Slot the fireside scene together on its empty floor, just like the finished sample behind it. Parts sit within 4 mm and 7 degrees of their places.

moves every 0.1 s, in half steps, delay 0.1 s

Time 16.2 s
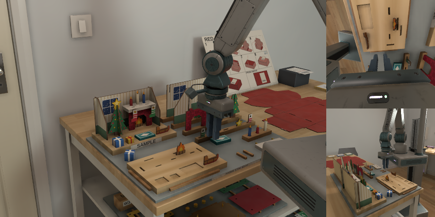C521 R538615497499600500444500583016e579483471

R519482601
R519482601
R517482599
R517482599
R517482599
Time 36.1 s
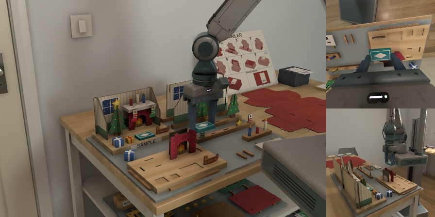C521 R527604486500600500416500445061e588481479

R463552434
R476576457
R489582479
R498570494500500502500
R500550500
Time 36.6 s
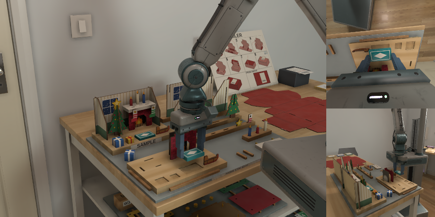C521 R519620473500600500417500444061e572489476

R500530502
R500514500
hold
hold
hold
hold
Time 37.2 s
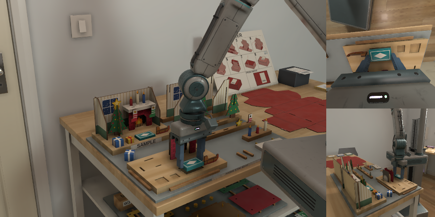C521 R519626473499600500417499444061e567493476

R500504500
R500510500
R500512500
R500510500
R500508500
R500510500
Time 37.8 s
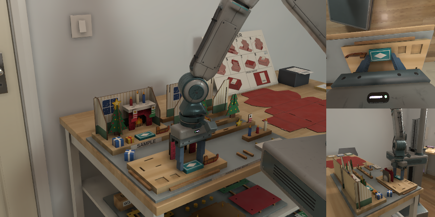C521 R519628473499600500417499444061e565495476

R502510500
R502508500
R502506500
R502502500
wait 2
R502502500498500500510
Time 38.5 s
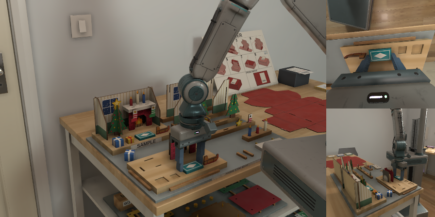C521 R519629473499600500417500444061e565495476

hold
hold
R500500500500500500500
R500488500
R500466500
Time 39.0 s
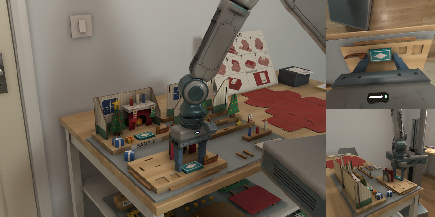C521 R519629473500600500417500444071e565495476

R500438500
R498412500
R492404502
R484414507
R477434511502496500500
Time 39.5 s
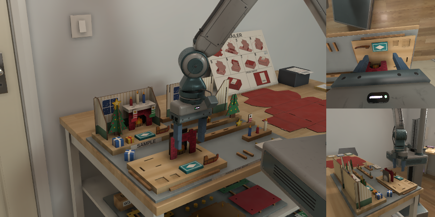C521 R518609473499600500417499444071e576486475

R471458512502492500500
R467478514500482500500
R463492516500472500500
R455504520500466500471
R447516521500464500500e462538538
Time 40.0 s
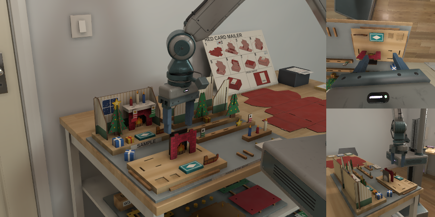C521 R509601477499600500428500431068e578485476

R439526525500462500500e454548540
R433530529500462500500
R433532527500464500500
R433534527500464500500
R439532525500464500500
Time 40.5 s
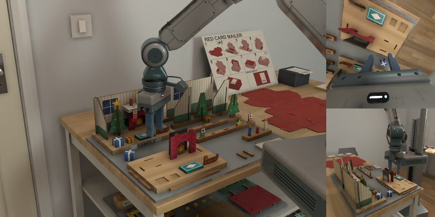C521 R492608484500600500456500410042e566498486

R447528521500464500500
R455524518500466502500
R463524516500470502500
R467528516500480500500
R465540514500490500500
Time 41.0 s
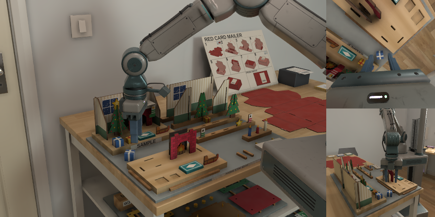C521 R479616490500600500485500401042e557512492

R473542511
R488534505
R498520500
hold
hold
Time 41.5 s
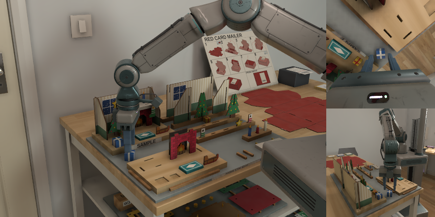C521 R475624492500600500488500401042e551521493

hold
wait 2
R500520500
R498538500
R498538500
R500526500
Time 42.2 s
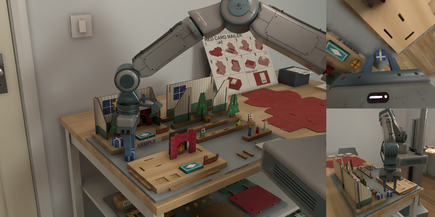C521 R474628492500600500488500401042e550524493

R502514500500500502500
hold
hold
hold
R500498500500500500479
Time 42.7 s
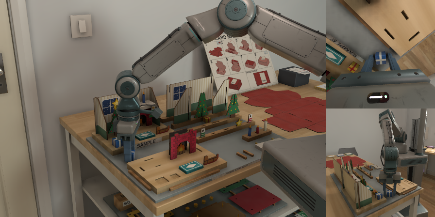C521 R474632492499600500488500401042e549526493

hold
hold
hold
R500490500
R502474498500500500493
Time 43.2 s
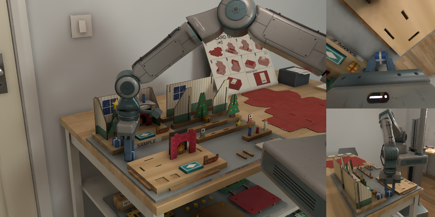C521 R474632492499600500488500401027e549526493

R509462490
R521460473
R524466465500492500500
R526480463500478500500
R528492463500468498500
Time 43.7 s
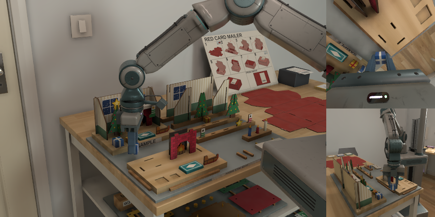C521 R478623486499600500492500400027e553517491

R532496456500464498500
R537496446500462500500
R543496440500462500500
R543498440500464500500e512478491
R541500442500464500500
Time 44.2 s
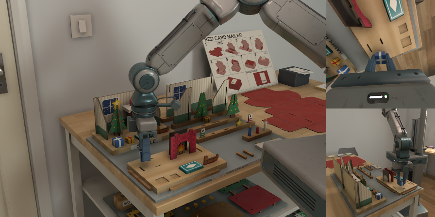C521 R488622472499600500527500404027e556510488

R535502448500464500500
R530502456500464498500
R526504461500470498500
R528506463500482500500
R524510467500492500500
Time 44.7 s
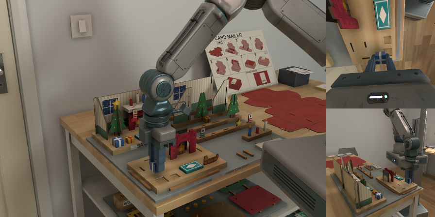C521 R496623459500600500555501416027e558506485

R513516479
R506516492
R502508498
hold
hold
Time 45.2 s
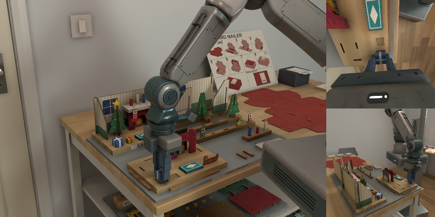C521 R499625455500600500556501417027e557506483

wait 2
R500504500498500502500
R500510500
R500512500
R500510500
R500508500
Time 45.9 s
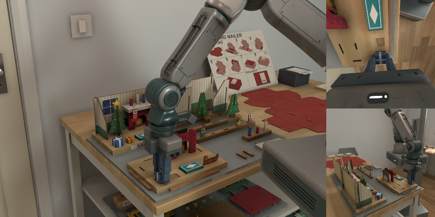C521 R499627455499600500556500417027e556507483

R500508500
R500508500
R500508500
R500506500
R500502500
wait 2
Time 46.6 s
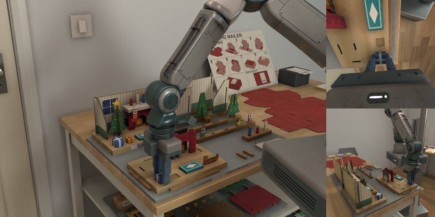C521 R499628455499600500556500417027e556508483

R500502500500500500510
hold
hold
hold
R502488500
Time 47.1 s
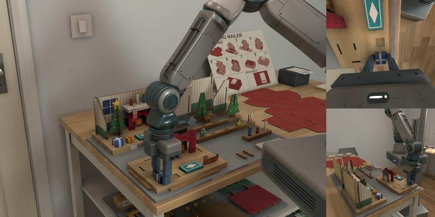C521 R499629455499600500556500417037e555508483

R504468502
R521456515
R550458534
R573470548500502500500
R583488556500504500500
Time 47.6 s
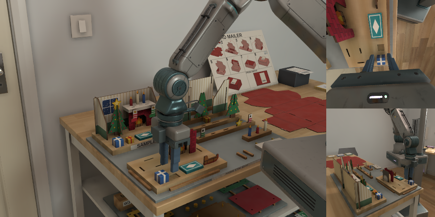C521 R506620460499600500556501417037e562501485

R587500558500504500525
R587506558
R587506558500502498500
R589506558500504498500
R589504560e555478523
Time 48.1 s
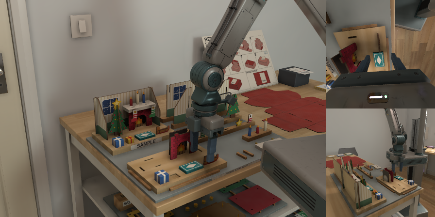C521 R530621475499600500554501416062e578491490

R587504558500504500500
R587506558
R587506558500502498500
R587506558500502498500
R587506558502504500500
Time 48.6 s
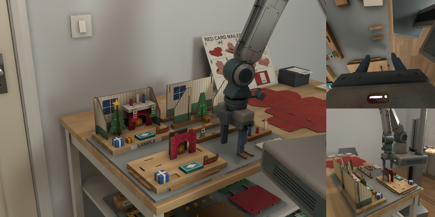C521 R554622491499600500551500414062e593485495

R587506558
R587504558500502498500
R587506558500504498500
R585508558
R577508550500504500500
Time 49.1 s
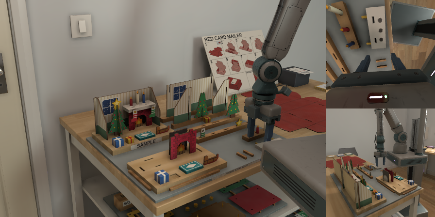C521 R578624507499600500549501413062e607483499

R564512543
R546516532
R523518517
R508514506
R502506500
